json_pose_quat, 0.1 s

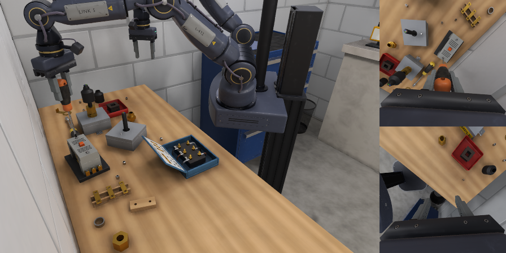R 481 0 1077, 0 0 -100, 100 0 0, 62. L 577 463 1092, 0 0 -100, 17 99 0, 32. Base. Camera 68 1092 1425, 16 -83 -53, -98 -19 0
{"right": {"position": [0.481, 0.000, 1.077], "rotation": [0.001, 0.706, 0.708, -0.001], "gripper": 0.062}, "left": {"position": [0.577, 0.463, 1.092], "rotation": [0.002, 0.085, 0.996, 0.000], "gripper": 0.032}, "base": [0.000, 0.000, 0.000]}

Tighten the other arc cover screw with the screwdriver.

{"right": {"position": [0.481, 0.000, 1.076], "rotation": [0.001, 0.705, 0.709, -0.002]}, "left": {"position": [0.575, 0.462, 1.089], "rotation": [0.002, 0.314, 0.949, -0.001], "gripper": 0.000}}
